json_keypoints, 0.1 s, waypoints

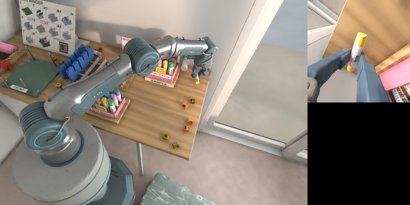R 694 -430 42, 22 8 -97, -34 94 0, 22. Base. Camera -137 -446 827, 57 18 -80, 33 -94 2
{"arm": {"points": [667.2, -440.4, 158.4, 700.7, -449.9, 41.7, 686.6, -410.8, 41.9]}, "base": [0.0, 0.0, 0.000]}

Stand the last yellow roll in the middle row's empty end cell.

{"arm": {"points": [619.2, -395.3, 224.1, 636.7, -421.6, 106.6, 639.3, -382.4, 104.8]}, "base": [0.7, -0.6, 0.000]}
